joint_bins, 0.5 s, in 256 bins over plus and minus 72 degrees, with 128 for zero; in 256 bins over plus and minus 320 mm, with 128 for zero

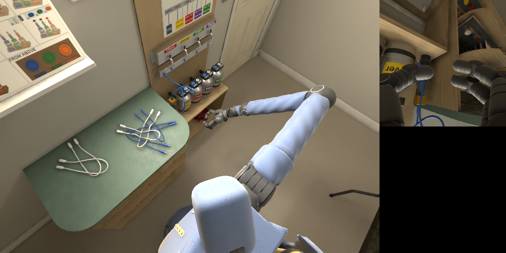R joints -1 95 -49 107 1 13 -26, 570 -600 681, 56 45 -69, -62 78 0, 31, tips 0 -27 159, 15 26 161, -15 26 160. Torso joints 642. Base. Camera 154 46 1950, 32 -36 -88, -69 -72 5

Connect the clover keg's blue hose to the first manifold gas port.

127 110 126 129 159 92 118 51 128 128 128 128 128 128 128 128 128 128 128 128 128
